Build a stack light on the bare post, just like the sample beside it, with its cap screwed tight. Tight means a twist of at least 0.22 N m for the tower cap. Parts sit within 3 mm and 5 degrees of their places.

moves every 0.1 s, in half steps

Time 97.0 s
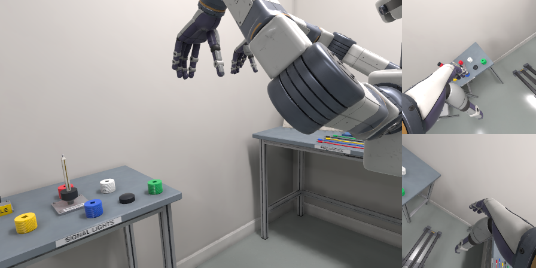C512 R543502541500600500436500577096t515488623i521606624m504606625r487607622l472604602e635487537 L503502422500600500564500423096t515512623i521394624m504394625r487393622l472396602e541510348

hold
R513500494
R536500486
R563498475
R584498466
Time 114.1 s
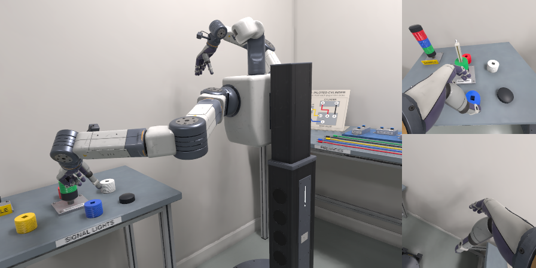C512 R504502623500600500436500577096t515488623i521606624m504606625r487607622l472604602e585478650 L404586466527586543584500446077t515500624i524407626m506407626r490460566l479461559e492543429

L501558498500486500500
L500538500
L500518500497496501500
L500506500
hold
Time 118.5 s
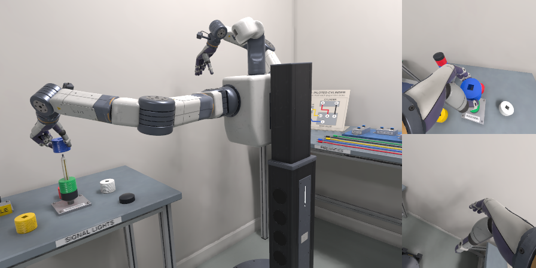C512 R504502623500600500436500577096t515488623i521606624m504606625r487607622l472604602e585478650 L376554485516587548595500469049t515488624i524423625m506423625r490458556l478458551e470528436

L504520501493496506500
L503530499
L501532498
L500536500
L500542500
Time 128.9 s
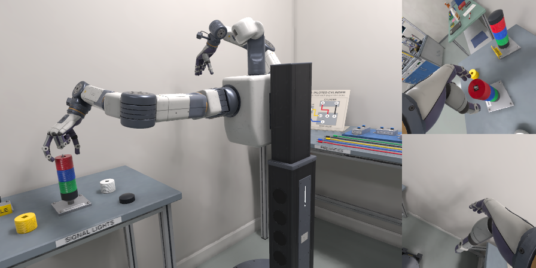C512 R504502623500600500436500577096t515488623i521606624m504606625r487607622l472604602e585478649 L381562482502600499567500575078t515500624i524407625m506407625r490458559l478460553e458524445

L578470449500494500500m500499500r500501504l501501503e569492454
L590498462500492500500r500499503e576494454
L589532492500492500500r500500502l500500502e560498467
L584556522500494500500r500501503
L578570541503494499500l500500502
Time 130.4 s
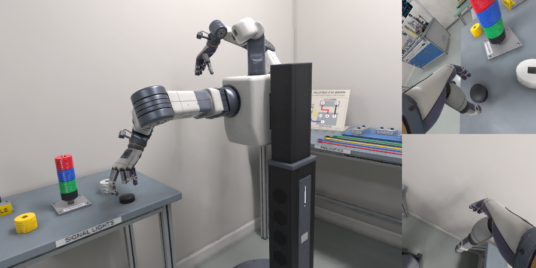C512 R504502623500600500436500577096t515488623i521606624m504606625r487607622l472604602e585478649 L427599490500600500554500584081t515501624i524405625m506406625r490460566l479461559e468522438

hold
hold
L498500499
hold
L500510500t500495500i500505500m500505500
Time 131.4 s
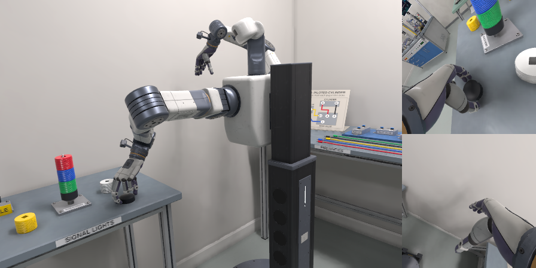C512 R504502623500600500436500577096t515488623i521606624m504606625r487607622l472604602e585478649 L427608490500600500554500584063t516493624i524415625m506415625r490460566l479461559e464523441

Lt499496500i500505500m500505500
Lt499496500i500505500m500505500
Lt500496500i500505500m500505500
Lt500496500i500505500m500505500
Lt500496500i500505500m500505500
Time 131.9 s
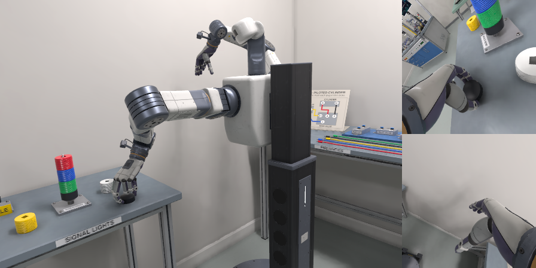C512 R504502623500600500436500577096t515488623i521606624m504606625r487607622l472604602e585478649 L427608490500600500554500584052t515489624i524421625m506422626r490460566l479461559e463523441

Lt500501500i499500500m500502500
Lt501493500i499502500m500502499
Lt501486498i499505499m500505498r500500497l500500498
Lt501481498i499509499m500507498
L500496500m500508498r500500497l501500497
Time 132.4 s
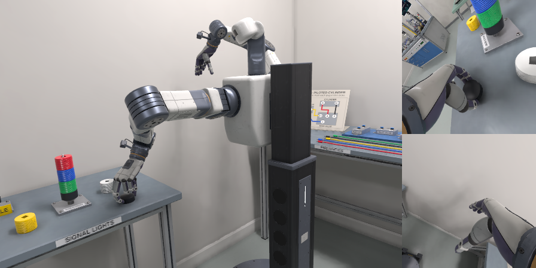C512 R504502623500600500436500577096t515488623i521606624m504606625r487607622l472604602e585478649 L427608490500600500554500584050t515487624i524422625m506423625r490460563l479461557e463523441

L500472500500498500500t501482498i499511499m500510498r500500497
L498444499500496500500r500500497l501499498
L494414500500488500500r500500497l500500498e525504486
L492396499500478500500
L489388500500472500500r500499497l500500498e503496499
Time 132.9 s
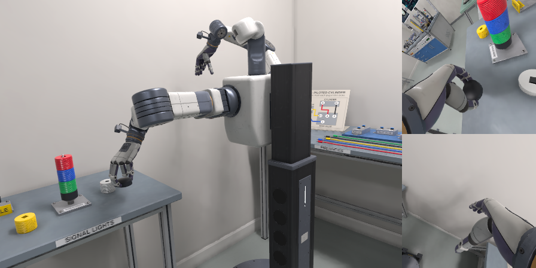C512 R504502623500600500436500577096t515488623i521606624m504606625r487607622l472604602e585478649 L426589490500600501545500589049t515487624i524423626m506424625r490460560l479460554e468523438

L486386499498472499500e490478509
L479396498498472499500e485466511
L475408497500472500500r500499498l500499498e485452518
L461414496500470500500e481430527
L438420493500466500500e472422539
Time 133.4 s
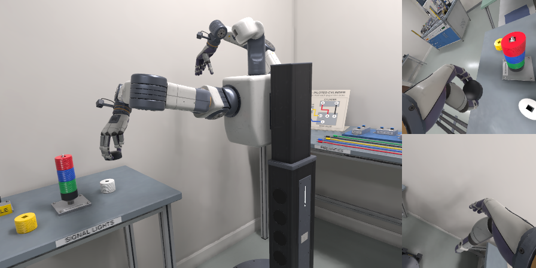C512 R504502623500600500436500577096t515488623i521606624m504606625r487607622l472604602e585478649 L418565489500600500521500598049t515487624i524423626m506424625r490459556l478459551e465513441

L415432493500464500500m500508498r499498499l500499499e460436549
L396454492500464500500e449456555
L390476492500468500500e444478556
L392490490500472500500e442494557
L399498489499476502500e444502556
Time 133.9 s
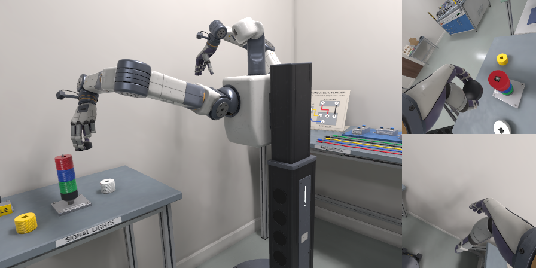C512 R504502623500600500436500577096t515488623i521606624m504606625r487607622l472604602e585478649 L393556487501600500492500600049t515487624i524423626m506424625r490457556l478458551e452503455

L406500487499478502500e451490560
L418500490499480502500e459474566
L442498495499486502500e472470556
L464498499499492504500e483480538
L484498498e493490517
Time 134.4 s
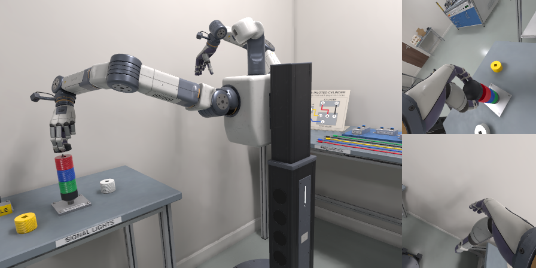C512 R504502623500600500436500577096t515488623i521606624m504606625r487607622l472604602e585478649 L377556485501600500479500598049t515487624i524423626m506424625r490457556l478458551e443499469

hold
hold
hold
L500502500500498500500
L502504501500490500500e498490512
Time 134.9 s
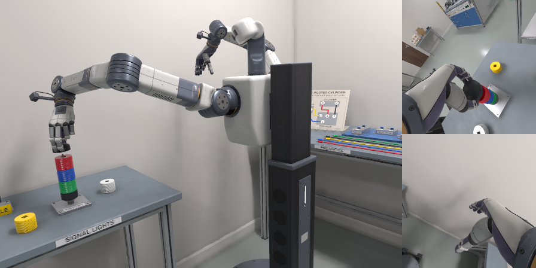C512 R504502623500600500436500577096t515488623i521606624m504606625r487607622l472604602e585478649 L377556485500600500478500598049t515487624i524423626m506424625r490457556l478458551e443499469

L502508501500478500500e494480526
L503506499500458500500e488468549
L500502500500440500500e480468567
L499500502500428500500e475474582
L499500502500424500500e471488585
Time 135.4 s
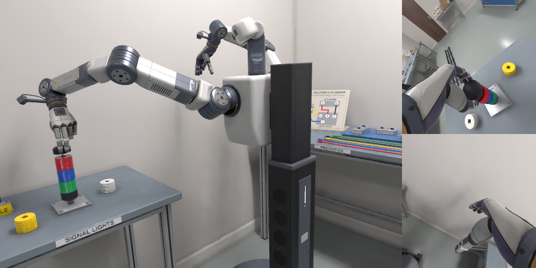C512 R504502623500600500436500577096t515488623i521606624m504606625r487607622l472604602e585478649 L378558485500600500437500578049t515487624i524423626m506424625r490457556l478458551e440493482

L499498502500420500500e471510570
L499498502502422501500
L499500502503436499500
L501502498503452499500e482526519
L501508498500474500500
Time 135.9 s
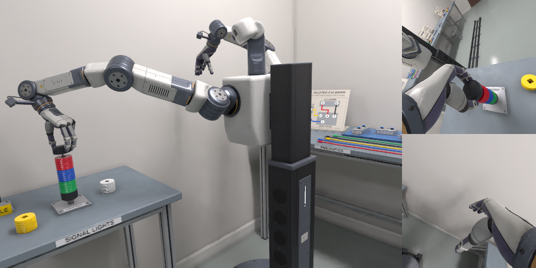C512 R503502623500600500436500577096t515488623i521606624m504606625r487607622l472604602e585478649 L377558485500600500406500533049t515487624i524423626m506424625r490457556l478458551e434498493

L499514502
L501518503
L500518500500502500500
L501512498500510500500
L501506498500522500500
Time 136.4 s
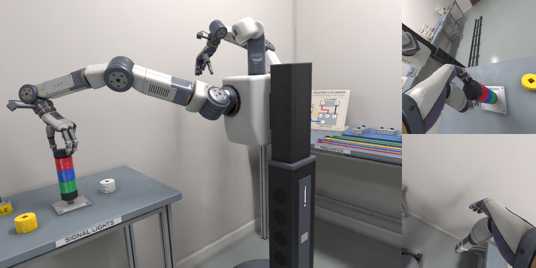C512 R504502623500600500436500577096t515488623i521606624m504606625r487607622l472604602e585478650 L377561486500600500406500535049t514487624i524423626m506424625r490457556l478458551e433499494

L501504498500542500500
L499504497500562500500
L500504496500584500500e532444489
L500504496500602500500
L500502496500610500500
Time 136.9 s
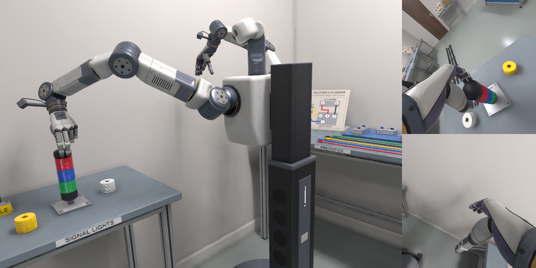C512 R504502623500600500436500577096t515488623i521606624m504606625r487607622l472604602e585478649 L377561485500600500448500585049t515488625i524423626m506424625r490457556l478458551e439488491

L499502497500612500500
L499502497500612500500
L499502497500612500500
L499502497500610500500
L499502497500610500500
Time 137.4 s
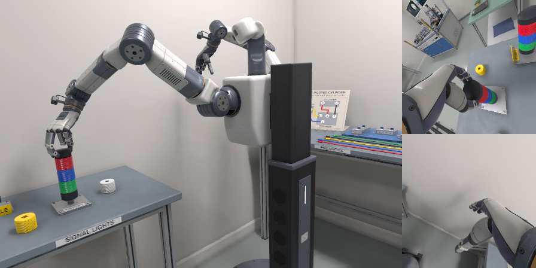C512 R504502623500600500436500577096t515488623i521606624m504606625r487607622l472604602e585478649 L377561485500600500541500591049t515488625i524423626m506424625r490457556l478458551e454478476

L500502500500610500500e566492425
L500502500500610500500
L500502500500608500500
L500502500500604500500
L501502498500596500500
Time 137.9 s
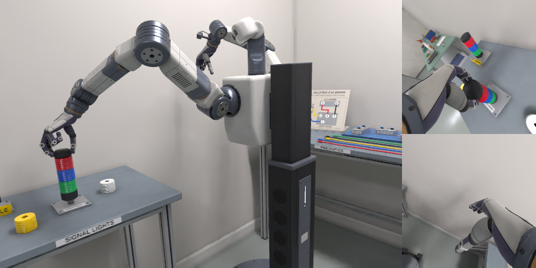C512 R504502623500600500436500577096t515488623i521606624m504606625r487607622l472604602e585478650 L377561485500600500598500522049t515486625i524422626m506423625r490457556l478458551e469480456

L501502498500586500500
L501502498500580500500
L501502498500580500500
L501504498501580498500
L501504498501584498500
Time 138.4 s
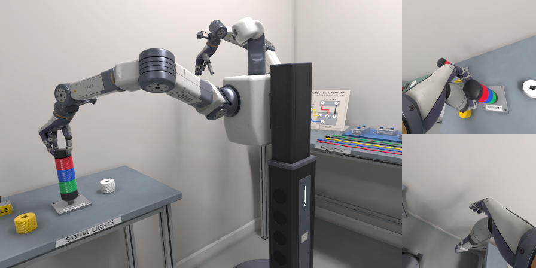C512 R504502623500600500436500577096t515488623i521606624m504606625r487607622l472604602e585478650 L376561485500600500588500453049t515486625i524422626m506423625r490457556l478458551e472499442

L503502499501592498500
L503502499501592498500
L503502499501574498500
L503502499501552498500
L503502499498528499500
